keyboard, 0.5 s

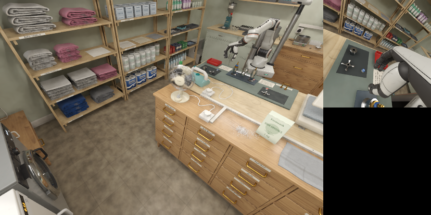R 714 612 1482, -3 100 -1, -45 -1 90, 60, tips 21 26 177, 33 107 178, 9 107 178, -14 58 94, -30 55 84. Base. Camera 1662, 2 66 75, 100 -2 0

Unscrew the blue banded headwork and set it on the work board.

> d82 r3 s28 e11
